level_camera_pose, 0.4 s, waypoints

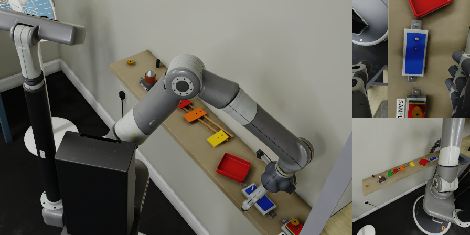R 401 1311 930, -9 98 18, 80 -3 60, 148, tips 0 -87 176, 30 83 178, 0 84 179, -30 84 178. Base. Camera 2268, 6 72 69, 100 -8 0
R600828482491598518580497560148t500500500i500500500m500500500r500500500 B500500500

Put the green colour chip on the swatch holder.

R594825493491598517580497559122t500514500i500487500m500488500r500487500
